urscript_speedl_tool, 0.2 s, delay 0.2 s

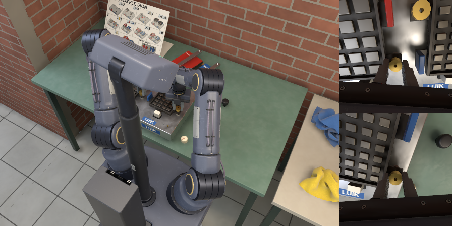R 26 1158 933, 0 100 0, 99 0 -17, 25. L -157 1157 1039, -1 100 1, 77 1 -64, 25. Base. Camera 2096, -1 79 61, 100 1 0

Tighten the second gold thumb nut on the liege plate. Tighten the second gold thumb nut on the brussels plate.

speedl(in_tool([0.001, 0.000, 0.002, -0.02, 0.03, 2.14]), a=5) # right
rq_move(255) # right
speedl(in_tool([0.000, 0.000, 0.000, 0.00, 0.01, 2.11]), a=5) # left
rq_move(255) # left
set_base([0.000, 0.000, 0.00])
